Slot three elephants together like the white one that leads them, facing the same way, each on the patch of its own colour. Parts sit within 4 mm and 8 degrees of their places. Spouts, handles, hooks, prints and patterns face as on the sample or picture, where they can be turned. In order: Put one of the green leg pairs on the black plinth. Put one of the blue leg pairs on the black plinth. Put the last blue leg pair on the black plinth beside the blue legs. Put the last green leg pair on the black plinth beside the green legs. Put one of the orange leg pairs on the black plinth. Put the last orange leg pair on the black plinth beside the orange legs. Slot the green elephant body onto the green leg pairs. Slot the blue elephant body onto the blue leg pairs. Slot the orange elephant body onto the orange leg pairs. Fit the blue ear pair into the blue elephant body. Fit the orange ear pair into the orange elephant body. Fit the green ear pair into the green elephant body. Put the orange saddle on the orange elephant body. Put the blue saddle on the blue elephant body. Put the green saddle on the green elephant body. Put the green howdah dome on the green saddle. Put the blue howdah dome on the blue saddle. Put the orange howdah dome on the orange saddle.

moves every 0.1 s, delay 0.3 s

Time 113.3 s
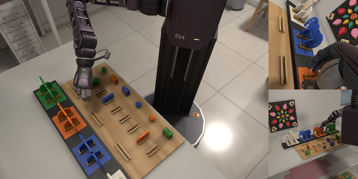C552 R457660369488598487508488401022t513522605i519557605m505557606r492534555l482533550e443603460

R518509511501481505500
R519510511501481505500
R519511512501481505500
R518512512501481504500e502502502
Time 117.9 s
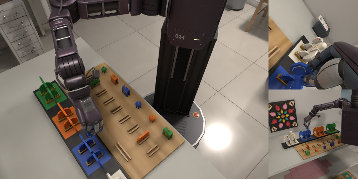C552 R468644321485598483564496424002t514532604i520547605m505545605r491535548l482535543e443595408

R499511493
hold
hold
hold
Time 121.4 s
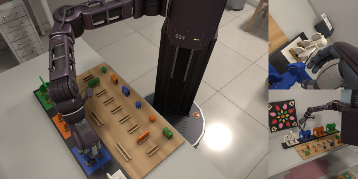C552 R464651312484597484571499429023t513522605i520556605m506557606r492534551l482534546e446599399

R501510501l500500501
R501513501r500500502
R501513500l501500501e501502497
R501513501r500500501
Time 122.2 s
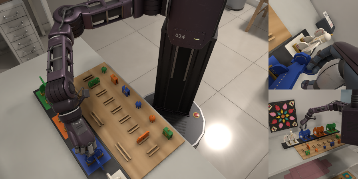C552 R462655314485597483571499429020t513522605i520554605m505553604r492534556l482533549e446600400

Ri500504500m500505501
hold
Rm500503501
hold
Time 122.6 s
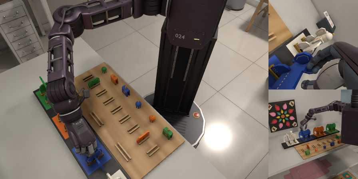C552 R463656314485597483571499429023t513522605i520557606m505556605r492534556l482532550e446601400

hold
R505500494
R507499489i501502500
R507500490m500503502
R505503495i501503501
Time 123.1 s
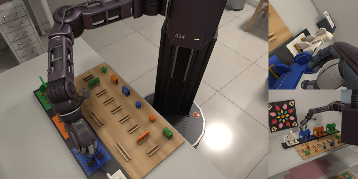C552 R463656313485597483571499429023t513522605i520557605m505556605r492534556l482532550e446601400

R503506500
R502508502i501506502m500506502
Ri501506501m501506502
Ri501506501m501507502
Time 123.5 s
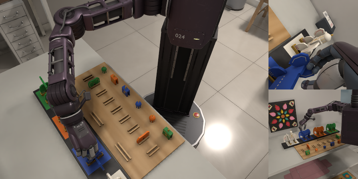C552 R464656311485597483571499429020t513522605i520554605m505555605r492534556l482532550e447601398

hold
Ri501506501m501508502
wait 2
Rm501508502
Rm501509502
Ri500506500
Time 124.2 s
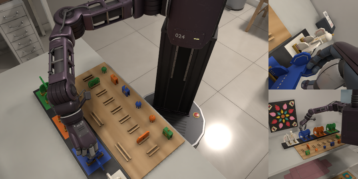C552 R463656312485597483570498429022t513522605i520556605m505555605r492534556l482532550e446601399

hold
Rm500509502
Ri500506501m501509502
hold
Rm501510502
Rm501510503
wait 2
R504502498
R504500498
R504500498501499500500
Ri501504501
hold
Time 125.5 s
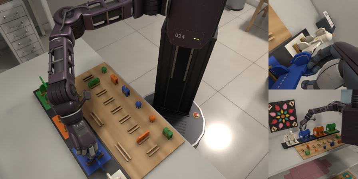C552 R463656312485597483570499429023t513522605i520558605m505556605r492534556l482532550e446601399

hold
Ri501503501
Rm500508502
R503501499t500496499i501507500m500512501
R501498501i501508500m500513501
R498495505502501499500t500497500m500513501
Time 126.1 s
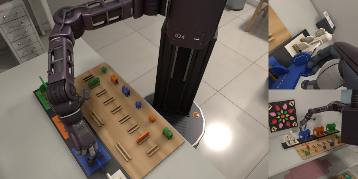C552 R463656312485597483571499429024t513522605i520558606m506557606r492534556l482532550e446601399

R494492512506503496500i500506500
R491490518510505492500i500503500
R488493521512506491500i499497500m500498500
R489498520511506492500i499495500m500492499
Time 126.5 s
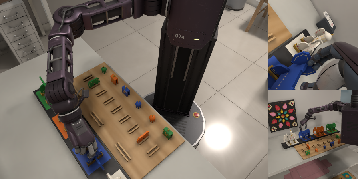C552 R462654315487598487570500428037t513518605i521565606m506568606r492534556l482532550e446600400

R492501514508504495500m500491499
R497502507505502497500
hold
R501500501
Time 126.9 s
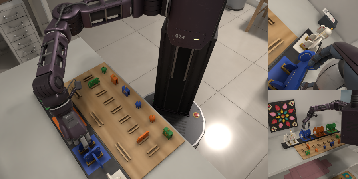C552 R458653322497600501564503424032t513518605i520562606m506563606r492534556l482532550e444600403

hold
hold
R497506505
R493511509500501500500
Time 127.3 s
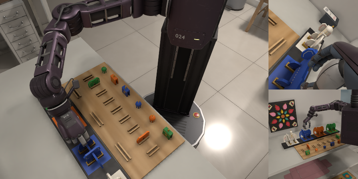C552 R457653323498600503564504423031t513518605i520561606m506561606r492534556l482532550e444600403

R494512508
R498508504
R501505501
R502505501
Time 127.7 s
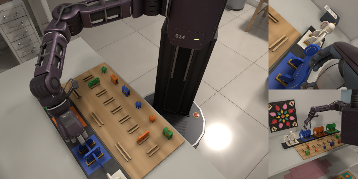C552 R455657325498600503563504423031t513518605i520561606m506561606r492534556l482532550e444601405

R503506502i501501500
R503507502i501502500
R502507502
R501506502
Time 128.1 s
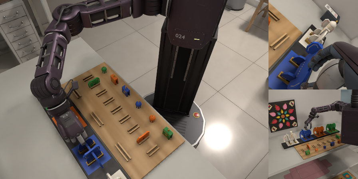C552 R455658325498600503563503423030t513518605i519559605m506561606r492534556l482532550e444602405

R501502501i501503501
R501498501
R503490498e500491497
R507483494
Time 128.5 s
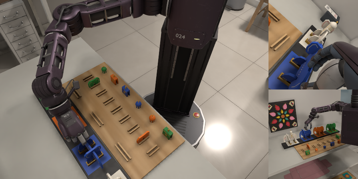C552 R456658326499600502563503423030t513518605i520559605m506561606r492534556l482532550e443602406

R512481486i499500500
R517486480i499499500
R517493479
R516497481
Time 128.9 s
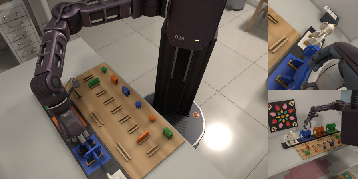C552 R458653323498600503563504423031t513518605i520562606m506561606r492534556l482532550e444599403

R511500488
R507501494
R503501498
hold
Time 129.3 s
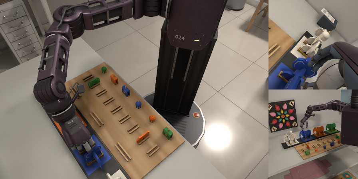C552 R463652316498600504563504423031t513518605i520561606m506561606r492534556l482532550e448598396

hold
R501499501
hold
R501500502
R502502503499500501500
R502505503
R501507503
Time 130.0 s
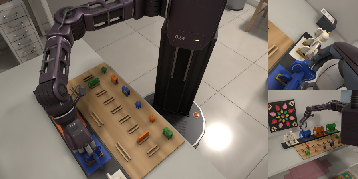C552 R464652315498600503563504423031t513518605i520561606m506561606r492534556l482532550e448599396

R501507502500499500500
R500508502
R500507501
R500507501
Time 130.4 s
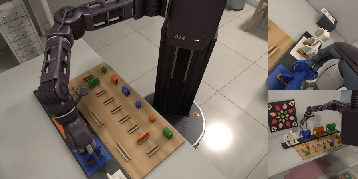C552 R464654316497600502563503423030t513518605i520561606m505560605r492534556l482532550e448600397

R500505501
hold
R500505501i501500500
hold
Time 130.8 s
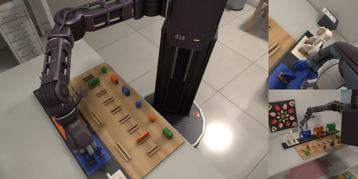C552 R464655316498600502564503423030t513518605i520561606m505560605r492534556l482532550e448600397

R500505501i501500499m499501500
R500504501t500504500i500496500m499497501
R500500501t501511497i499495499m500496499r500500499l500500499
R502495502500500500500t502524493i499489498m500490497r500500497l501500498
R510489504498500501500t504534484i498483494m499484493
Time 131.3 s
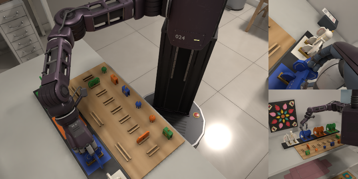C552 R464655316498600502564502423028t513519605i520560605m505560605r492534556l482532550e448601397

R520485508497500502500t503524489i499487496m499487495r500500498l501500498
R534494514496500504500t498481507i501508503m501507504r500500502l500500501e494488513
R545507519495500505500t498478508m501512506r500500502
R551515521494500505500t498480506m501510504
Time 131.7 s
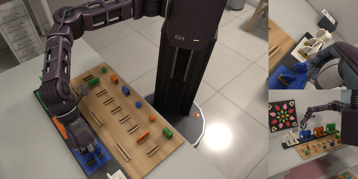C552 R467652317497600500564502423000t515544597i519549603m504545600r492534553l483533548e446599399

R553518522493499504500r500500501
R553518522493499504500
R553520523494499505500
R550522521494500505500
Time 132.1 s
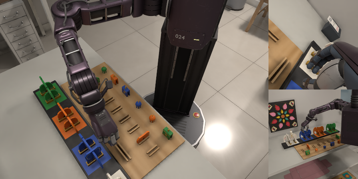C552 R485656325490599492564500423021t513523604i520556605m505556605r492534555l482532550e445596403

R544524518494500504500
R533524512495500502500
R520521507496500502500
R509514504
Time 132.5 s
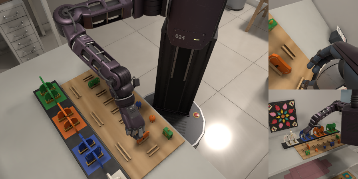C552 R504665333484597484565498424022t513522604i520557605m505556605r492534555l482532550e447602399

hold
hold
hold
hold
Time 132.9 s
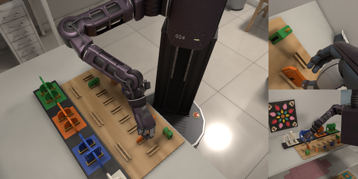C552 R509671335482596481565497424022t513522604i520557605m505556605r492534555l482533550e448609397

hold
R500500499
hold
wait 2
R502507500t500505500i500495500m500495500
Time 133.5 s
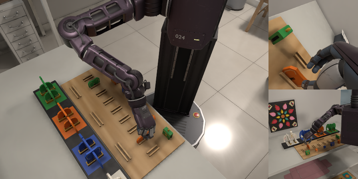C552 R508671335482596481565497424022t513522604i520557605m505556605r492534555l482532550e448608397

R503515500
R503516500t500505500i500494500m500495500
R501512500t500504500i500494500m500495500
R501506501t500504500i500494500m500495500
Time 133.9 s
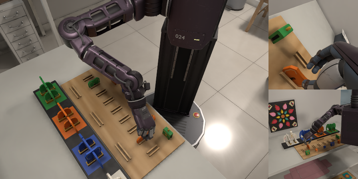C552 R509674335482596481565497424015t513525604i520553606m505553605r492534555l482533550e449610396

R501503501t500504500i500494500m500495500
Rt500504500i500494500m500494500
Rt500501499i500498499m500498499
Rt501506498i499497498m500498498r500500499
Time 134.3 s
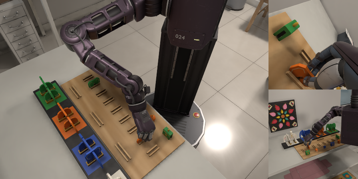C552 R509677335482596481565497424005t513530605i520547606m505547606r492534555l482532550e449613396

Rt501511496i498496498m499497498r500500498l500501498
Rt501513496i498494498m499496498r500500497l501500498
R501498500l501500498
R500490501i499493497m500495497r500500498l501500498
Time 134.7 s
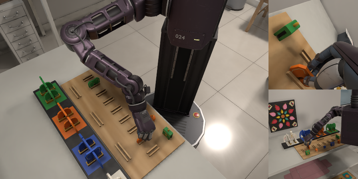C552 R509677335482596481565497424003t513530604i520545605m505546605r492534554l482533549e449613396

R497480501500500499500r500500498l500500498
R486472503r500500498l500500498e490476513
R473468504
R461469507r500500498l500500498
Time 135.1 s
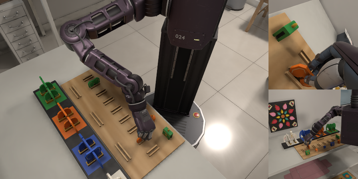C552 R508674335483597481565496424002t512531604i520545605m505546605r492534552l483533546e448611397

R455473508500501499500
R451475508
R450477508t502512496r500501499l500501499
R451477507
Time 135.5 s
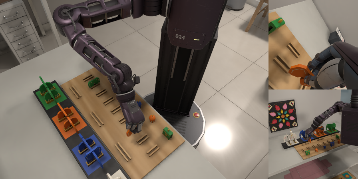C552 R494662337484597480564495424002t512531604i520545605m505546605r492533549l482533544e442600409

R451478508
R451477508500500499500r499501499l500501499
R451477508
R450477508
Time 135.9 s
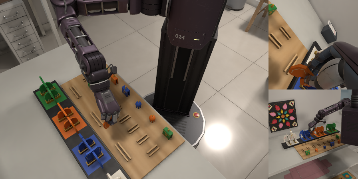C552 R474653340484597480564495423002t512531604i520545605m505546605r492534548l482534543e439596423

R451479507500500500500
R452486507r500501499
R455494507
R467505506501501500500
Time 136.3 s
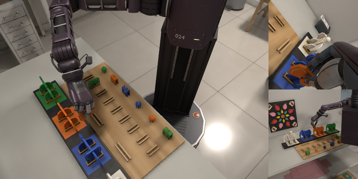C552 R455644342486597480564494423002t512531604i520545605m505546605r491535548l482535543e438596433

R481512503
R493512501
hold
hold
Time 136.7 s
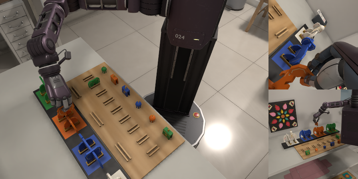C552 R440645345486597481563494423002t512531604i520545605m505546605r491536547l482535542e438597434

hold
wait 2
R502499500
hold
R502499500
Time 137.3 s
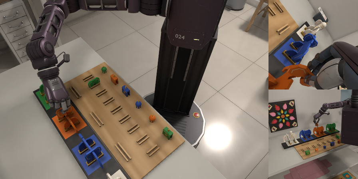C552 R440647344486597481563494423002t512531604i520545605m505546605r491536547l482535542e438597434

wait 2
R501505498500501500500e501497497
R501509496501503500500
R501511496
R501510499501502501500
R501510501
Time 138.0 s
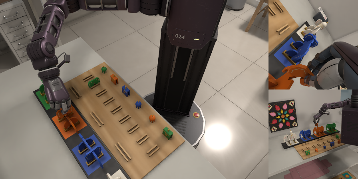C552 R440648344485597482562494421002t512531604i520545605m505546605r491536547l482535542e438596433

R501511501
R501511501
R501510501
R501508500
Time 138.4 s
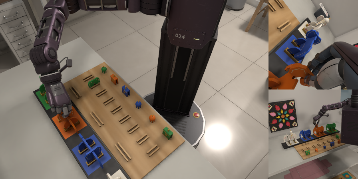C552 R440652343484597482560495420002t512531604i520545605m505546605r491536547l482535542e438597432

R501506500
R501504500t503512496m500496499
hold
hold
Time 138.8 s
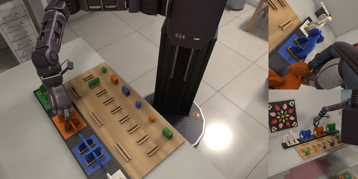C552 R440655343484597482560495420002t512531604i520545605m505546605r491536547l482535542e438598432

hold
Rt502506498i499497499m499497499
R502500500t499500500i500499500m500500499
Rt500498500i500502500m500502500
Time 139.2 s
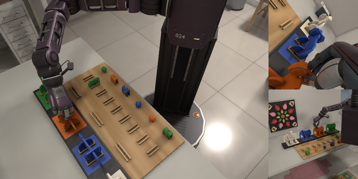C552 R440655344484597482560495420002t513531604i520545605m506546605r491536547l482535542e438598432

R501498500t500496500i500504500m500504500
R500490500503499497500t501490500i500513500m500512500r500500501l500500501
R499483500508498495500t500490500i500514500r500497503l500499502
R495484504512497493500t500494500i500509500r500498505l501498505
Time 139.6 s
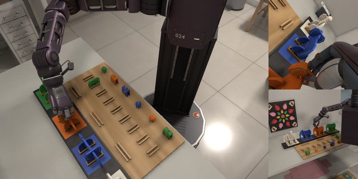C552 R440655344484597483560496420006t512529604i520547605m506548605r491536547l482535542e438598432

R491490509513497492500i500503500r500499503l500499503
R491496509510498493500r500500502l500500502
R494499507507499495500r500500502l500500501
R498500503504499497500
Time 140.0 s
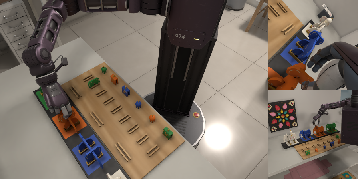C552 R438650345493600496563501422027t513520604i520559605m506559605r491534551l482533546e438596428

Rr500500502l501500501
R501500500501500500500r500500502l501500501
Rl500500501
Rr500500502l500500501
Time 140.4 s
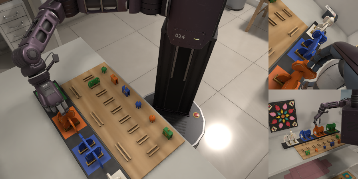C552 R437650347498600502564503423027t513520604i520559605m506559605r491534553l482533547e439596425

Rl500500501
R502502500500500501500l500500501
R502506500l500500501
R501509501
R501511501
